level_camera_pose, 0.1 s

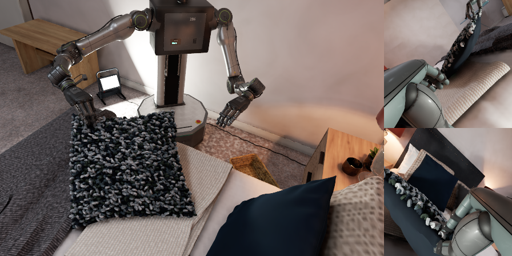R -354 759 878, 37 86 -35, 63 -51 -59, 15, tips 21 25 149, 23 49 146, 3 66 153, -14 67 143, -32 104 131. L 259 851 1045, -30 90 -31, 63 43 65, 100, tips 18 3 148, 25 -115 150, 5 -114 149, -15 -116 145, -33 -116 126. Camera 1572, 7 66 75, 100 -10 0
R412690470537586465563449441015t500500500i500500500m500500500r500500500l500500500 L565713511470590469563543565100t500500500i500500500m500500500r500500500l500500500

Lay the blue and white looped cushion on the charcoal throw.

R398697471538587470566452443001t500541487i500492496m502482492l499503499 Li500501499
